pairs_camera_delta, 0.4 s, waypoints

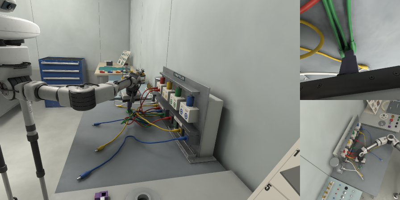R -137 54 1110, -20 78 59, -91 8 -41, 0. Base. Camera 1240, 5 -95 -32

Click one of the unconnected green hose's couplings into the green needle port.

position x=+0 y=+0 z=+0 grip=+29 | base forward=+0 left=+0 turn_left=+0.0
